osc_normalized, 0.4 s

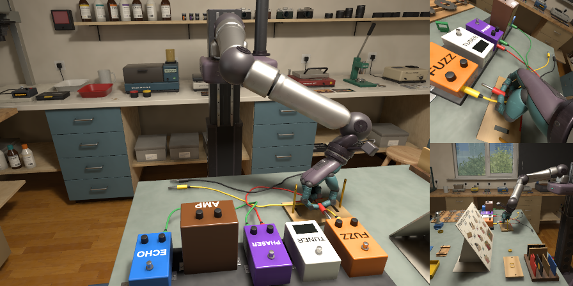R 574 168 39, 27 7 -96, 2 -100 -7, 0, tips 18 35 106, 18 57 108, 7 45 63, -10 42 56, -22 42 51. Base. Camera 1133 -158 499, -91 8 -41, 10 100 -1

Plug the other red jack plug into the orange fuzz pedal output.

[0.027, -0.020, -0.014, 0.006, 0.003, -0.005, 1.00, 0.000, 0.000, 0.000, 0.000, 0.000, 0.000, 0.000, 0.000, 0.000, 0.000, 0.000, 0.000, 0.000, 0.000, 0.000, 0.000, 0.000, 0.000]
